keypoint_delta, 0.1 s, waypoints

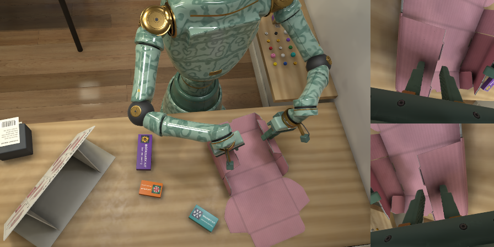R 247 1109 412, 35 93 13, -87 37 -33, 28. L 394 1108 469, -35 93 -14, -87 -37 -32, 28. Base. Camera 1243, 6 91 42, 100 -7 0

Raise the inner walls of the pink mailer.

R507512500518486512513497511 L495511496480486496484497498 B500500500
